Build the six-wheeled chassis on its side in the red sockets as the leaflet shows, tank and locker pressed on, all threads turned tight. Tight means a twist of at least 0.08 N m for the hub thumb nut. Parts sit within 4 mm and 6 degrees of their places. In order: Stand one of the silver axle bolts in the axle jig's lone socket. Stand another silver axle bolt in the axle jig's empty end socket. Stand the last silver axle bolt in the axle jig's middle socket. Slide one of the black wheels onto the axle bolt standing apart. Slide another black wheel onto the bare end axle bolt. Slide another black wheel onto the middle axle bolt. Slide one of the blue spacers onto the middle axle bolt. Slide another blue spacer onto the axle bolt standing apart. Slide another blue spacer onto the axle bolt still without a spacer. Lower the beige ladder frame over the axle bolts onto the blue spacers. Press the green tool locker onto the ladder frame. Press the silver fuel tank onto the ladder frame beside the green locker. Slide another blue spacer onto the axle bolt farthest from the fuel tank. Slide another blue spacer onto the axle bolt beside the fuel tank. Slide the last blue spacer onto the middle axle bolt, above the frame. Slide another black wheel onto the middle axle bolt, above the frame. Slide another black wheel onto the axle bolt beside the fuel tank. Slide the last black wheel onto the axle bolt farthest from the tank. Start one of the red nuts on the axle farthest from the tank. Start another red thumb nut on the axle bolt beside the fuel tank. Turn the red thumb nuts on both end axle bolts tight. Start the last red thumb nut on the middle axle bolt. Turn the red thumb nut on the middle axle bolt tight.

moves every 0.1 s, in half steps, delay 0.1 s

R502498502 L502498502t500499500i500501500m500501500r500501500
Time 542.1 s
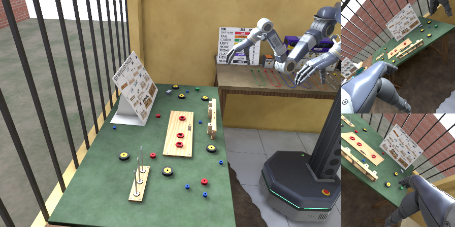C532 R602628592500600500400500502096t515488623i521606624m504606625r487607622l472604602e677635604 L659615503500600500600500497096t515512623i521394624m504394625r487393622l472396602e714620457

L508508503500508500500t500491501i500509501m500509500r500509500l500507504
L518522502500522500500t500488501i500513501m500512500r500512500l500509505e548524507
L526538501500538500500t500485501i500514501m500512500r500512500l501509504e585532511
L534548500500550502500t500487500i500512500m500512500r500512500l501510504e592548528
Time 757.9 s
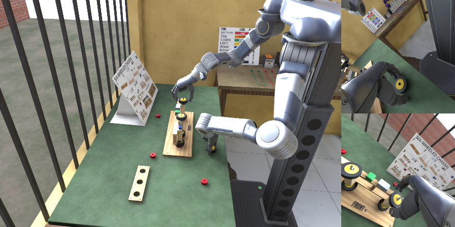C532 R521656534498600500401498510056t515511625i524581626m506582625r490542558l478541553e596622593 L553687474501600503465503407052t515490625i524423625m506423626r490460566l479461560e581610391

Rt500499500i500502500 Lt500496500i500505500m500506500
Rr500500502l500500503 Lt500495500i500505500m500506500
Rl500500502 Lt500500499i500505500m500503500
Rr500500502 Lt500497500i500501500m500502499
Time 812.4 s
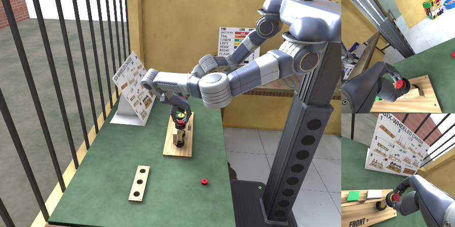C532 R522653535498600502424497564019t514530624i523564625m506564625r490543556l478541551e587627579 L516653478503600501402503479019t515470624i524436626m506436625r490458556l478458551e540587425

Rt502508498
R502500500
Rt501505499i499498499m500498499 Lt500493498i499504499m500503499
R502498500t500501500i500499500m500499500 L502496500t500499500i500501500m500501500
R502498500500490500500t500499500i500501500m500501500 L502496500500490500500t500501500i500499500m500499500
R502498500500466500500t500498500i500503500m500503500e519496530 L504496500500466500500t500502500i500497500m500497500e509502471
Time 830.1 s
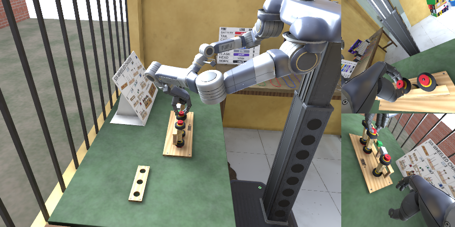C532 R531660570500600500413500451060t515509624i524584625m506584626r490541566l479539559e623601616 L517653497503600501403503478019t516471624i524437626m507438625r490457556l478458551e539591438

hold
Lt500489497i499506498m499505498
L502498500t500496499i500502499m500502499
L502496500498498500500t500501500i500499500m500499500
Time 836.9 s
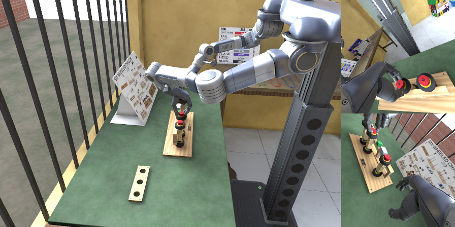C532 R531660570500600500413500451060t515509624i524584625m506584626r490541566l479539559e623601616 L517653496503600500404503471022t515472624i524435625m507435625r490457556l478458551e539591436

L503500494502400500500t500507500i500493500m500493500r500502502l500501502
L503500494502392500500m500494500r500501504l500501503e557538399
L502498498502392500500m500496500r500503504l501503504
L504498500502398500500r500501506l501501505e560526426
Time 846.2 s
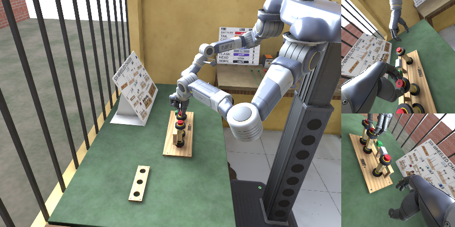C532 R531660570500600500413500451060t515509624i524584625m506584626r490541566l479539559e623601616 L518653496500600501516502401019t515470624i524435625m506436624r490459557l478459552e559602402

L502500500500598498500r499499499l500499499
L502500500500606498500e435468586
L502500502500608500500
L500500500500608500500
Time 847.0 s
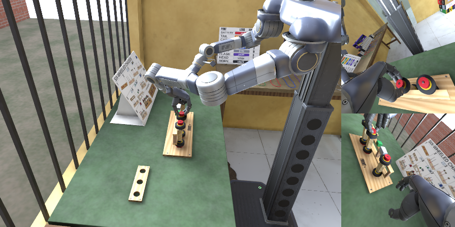C532 R531660570500600500413500451060t515509624i524584625m506584626r490541566l479539559e623601616 L517653496503600501404503472019t515470624i524435625m506436625r489457556l478458551e538591436

L502498496
hold
hold
hold
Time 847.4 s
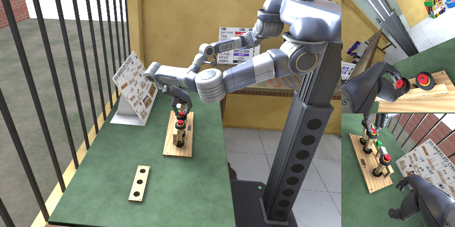C532 R531660570500600500413500451060t515509624i524584625m506584626r490541566l479539559e624601616 L517653496503600501402503479019t515470624i524435625m506436625r489457556l478458551e538590438

Lt500493498i500504499m500503499
L502496498500496502500t500499500i500501500m500501500
L502496496500474502500t500501500i500499500m500499500
L502498496500448500500t500502500i500497500m500497500e513512447
L502498496500420500500t500503500i500496500m500496500
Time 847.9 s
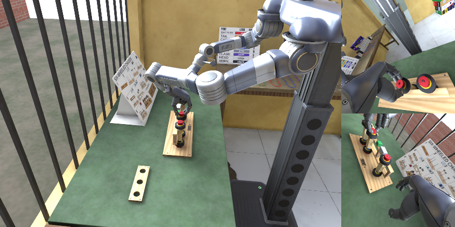C532 R531660570500600500413500451060t515509624i524584625m506584626r490541566l479539559e624601616 L517653496502600500406502465022t515472624i524434625m506435625r489457556l478458551e539591436

L504500496500400500500t500507500i500493500m500494500r500501502l500501501
L502500496502392500500i500495500m500494500r501503503e557536397
L502498496502392502500t500505500r500502506l501502505
L504498498502398502500l501501503e558520424
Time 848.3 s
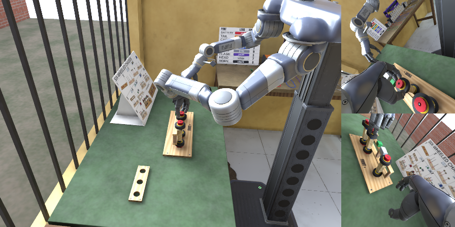C532 R531660569500600500413500451060t515509624i524584625m506584626r490541566l479539559e624601616 L517653496501600501456501410035t515478624i524428625m506428625r490460558l478459552e547597416

L504500500502404500500r500500503l501501506
L502500500502412500500i500499500r500500502
L504500500500418500500r500500502l500501504
L504498500500422500500r500500502
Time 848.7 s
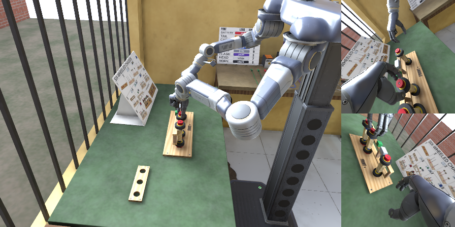C532 R531660570500600500413500451060t515509624i524584625m506584626r490541566l479539559e623601616 L517653496499600502525502403038t514479624i524427625m506427625r490460563l479461558e559601402

L504498500500420500500r500500502
L502500498500414502500r500500502
L500500500500408502500l501500500
L500498500500400502500
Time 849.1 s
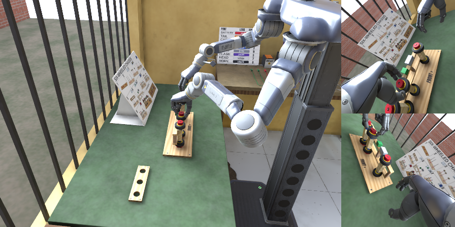C532 R531660569500600500413500451060t515509624i524584625m506584626r490541566l479539559e623601616 L518653496498600501578502437038t515479624i524426625m506427625r490460565l478461560e565609403

L500500500500392500500e494558596
L500502498498388500500
L502502498496396500500e473520608
L504502498498416500500
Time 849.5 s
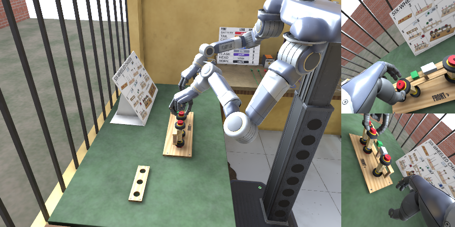C532 R531660570500600500413500451060t515509624i524584625m506584626r490541566l479539559e623601616 L517653496498600500599502513038t515479624i524426625m506427625r490460566l479461560e565622423

L504500496498442500500
L504500496498472500500
hold
hold
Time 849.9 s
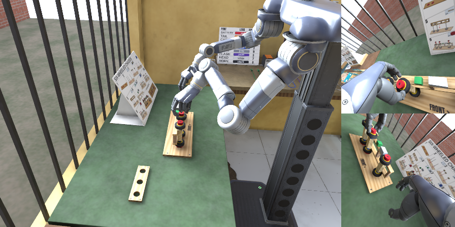C532 R531660570500600500413500451060t515509624i524584625m506584626r490541566l479539559e623601616 L518653496497600499588503548038t515479624i524426625m506427625r490460566l479461560e562624436

hold
Lt500494500i500506500m500506500
L502498498t500489500i500511500m500511500
Lt500489500i500511500m500511500
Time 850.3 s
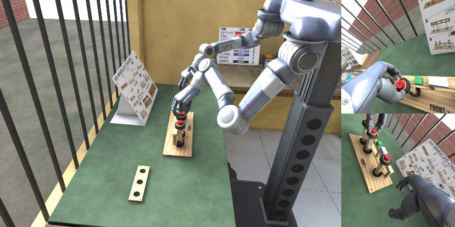C532 R531660570500600500413500451060t515509624i524584625m506584626r490541566l479539559e623601616 L518653496497600499588503547032t515476624i524430625m506430625r490460566l479461560e562623436

L502500498500504500500t501498500i499500500m500501500
L502500498500526500500t501494498i499501499m500501499r500499498l500500499
L502502498500552500500t501489497i499504499m500503498r500500497l500500497e510498445
L500500496500580500500t501489497i499506499m500505498r500500497l501500497
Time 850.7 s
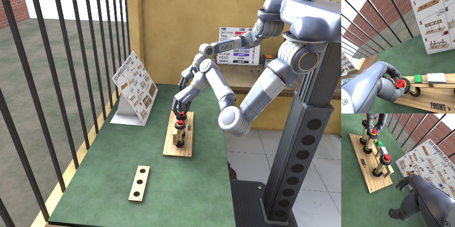C532 R531660570500600500413500451060t515509624i524584625m506584626r490541566l479539559e623601616 L518653496497600499594503534021t515470624i524434625m506435625r490460565l479461559e562624434

L500500496500600500500t500490497i499507498m500506498r500500497e524480400
L502500496500608498500t500489497i499507498r500500497l501499497
L502500496500608498500e506446404
L502500498502600500500r500500497l500500498
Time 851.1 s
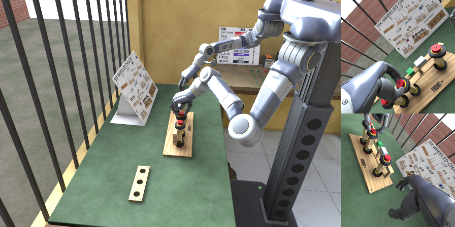C532 R531660570500600500413500451060t515509624i524584625m506584626r490541566l479539559e623601616 L518653496498600500592502460019t515470624i524435625m506437624r490460561l479460555e566619414

L502500498502592498500r500499497l500500498
L502500498500586498500
L500500498500582500500
L498500498502578498500t500489497r500499498l500499499
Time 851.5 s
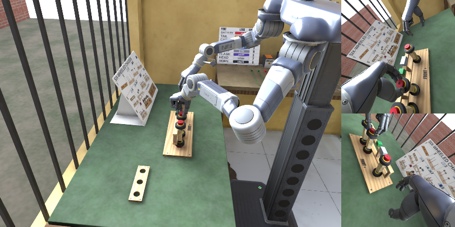C532 R531660570500600500413500451060t515509624i524584625m506584626r490541566l479539559e623601616 L518653496499600501544501410019t515470624i524435625m506437624r490459558l479460553e562604401

L498500498502580498500
L500500500502584498500
L502500500500586498500t499489497r499499499l500499499
L502500500500596500500
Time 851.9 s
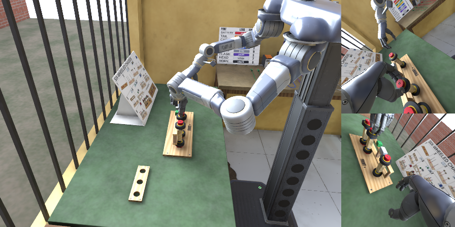C532 R531660570500600500413500451060t515509624i524584625m506584626r490541566l479539559e623601616 L517653496500600502484502401019t515470624i524435625m506437624r490458556l478459552e555598405

L502500500500606500500e438472590
L502500500498610498500
L502500500498606500500
L502498502500588500500e466470595
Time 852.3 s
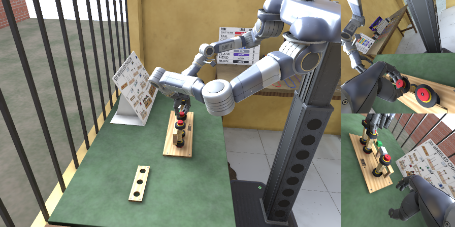C532 R531660570500600500413500451060t515509624i524584625m506584626r490541566l479539559e623601616 L517653496502600501418502443019t514470624i524435625m506437624r490458556l478458551e543593423

L502498500500564500500
L504498498500532500500
hold
L502498496498502500500
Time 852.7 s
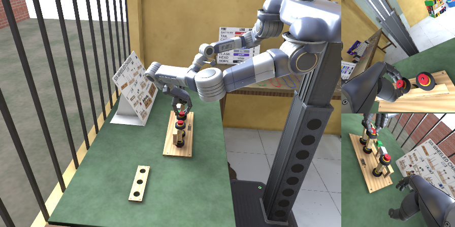C532 R531660570500600500413500451060t515509624i524584625m506584626r490541566l479539559e623601616 L517653496503600501402503479019t514470624i524435625m506436625r490458556l478458551e538589438

hold
hold
Lt500492498i500504499m500503499r500499500
L502496498502494502500t500498500i500501500m500501500r500499500
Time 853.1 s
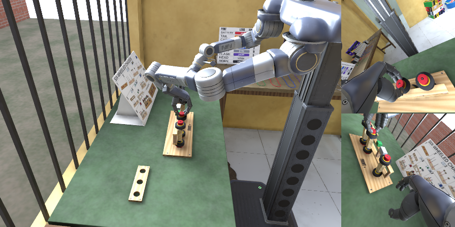C532 R531660570500600500413500451060t515509624i524584625m506584626r490541566l479539559e623601616 L517653496503600500402503479019t514470624i524435625m506436625r490458556l478458551e538589439

L502496498502474502500t500501500i500499500m500499500r500501500
L502498496500448500500t500502500i500498500m500498500r500501500e513512449
L502500496500420500500t500503500i500496500m500497500
L502500496500400500500t501504500i500495500m500495500e542532400
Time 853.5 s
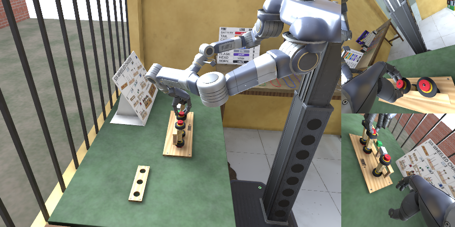C532 R531660570500600500413500451060t515509624i524584625m506584626r490541566l479539559e624601616 L517653496502600500412502452024t514472624i524434625m506434625r490458556l478458551e539591432

L502500496502392500500t501506500i500495500m500493500r500502503l500501501
L502498496502392500500t501506500i500496500r500501506l501502505e560526406
L504498498502400500500r500501504l500501504
L504498500502408502500r500500503
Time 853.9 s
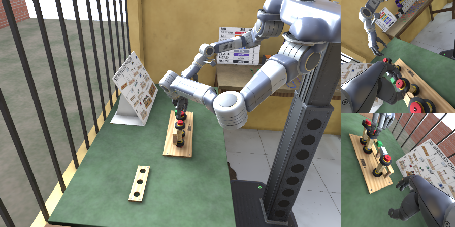C532 R531660569500600500413500451060t515509624i524584625m506584626r490541566l479539559e624601616 L517653496501600501474502403036t515479624i524428625m506427625r490460560l478460554e550597410

L504500500502414502500r500499504l501502503e543518458
L504500498500418500500l501502503e538528478
L504500500500422500500l501500504
L502498500500420500500r500500502l500500501
